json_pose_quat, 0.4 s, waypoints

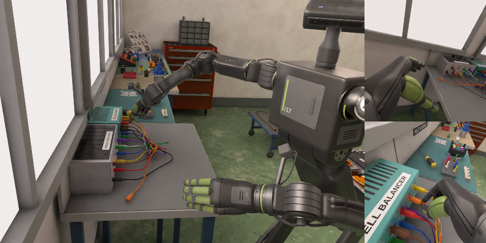R 500 -608 82, 43 -14 -89, -31 -95 0, 0, tips 15 40 123, 16 55 125, 7 44 64, -10 41 57, -22 41 51. L 525 161 192, -2 -85 -53, -96 17 -24, 96, tips 15 12 123, 21 -106 124, 4 -106 125, -13 -107 122, -28 -104 102. Base. Camera 872 685 602, -42 -83 -36, -90 42 6
{"right": {"position": [0.500, -0.608, 0.082], "rotation": [0.037, 0.960, -0.154, 0.230], "gripper": 0.000, "thumb": [0.015, 0.040, 0.123], "index": [0.016, 0.055, 0.125], "middle": [0.007, 0.044, 0.064], "ring": [-0.010, 0.041, 0.057], "little": [-0.022, 0.041, 0.051]}, "left": {"position": [0.525, 0.161, 0.192], "rotation": [0.295, 0.519, -0.705, 0.384], "gripper": 0.096, "thumb": [0.015, 0.012, 0.123], "index": [0.021, -0.106, 0.124], "middle": [0.004, -0.106, 0.125], "ring": [-0.013, -0.107, 0.122], "little": [-0.028, -0.104, 0.102]}, "base": [0.000, 0.000, 0.000]}

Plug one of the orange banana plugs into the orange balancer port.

{"right": {"position": [0.511, -0.611, 0.085], "rotation": [0.036, 0.960, -0.150, 0.234], "thumb": [0.019, 0.066, 0.111], "index": [0.022, 0.027, 0.111], "middle": [0.007, 0.045, 0.063], "little": [-0.021, 0.041, 0.051]}, "left": {"position": [0.526, 0.161, 0.191], "rotation": [0.296, 0.519, -0.704, 0.384]}}
